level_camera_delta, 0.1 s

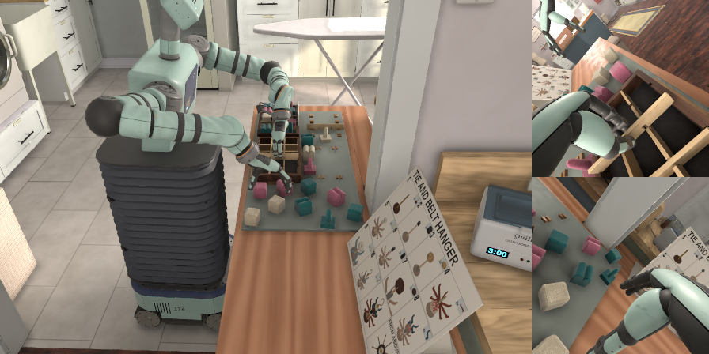R -8 705 970, 0 100 0, 100 0 -8, 81, tips 13 -10 103, 18 89 104, 3 90 105. L 19 791 1280, 0 100 0, 4 0 100, 1, tips 13 -31 104, 18 -44 106, 4 -45 106. Base. Camera 849, -1 57 82, 100 3 0

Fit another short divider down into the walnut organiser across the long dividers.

R500500500500500500500 L500500500500500500499t502482492i499513494m500508496 B500500500
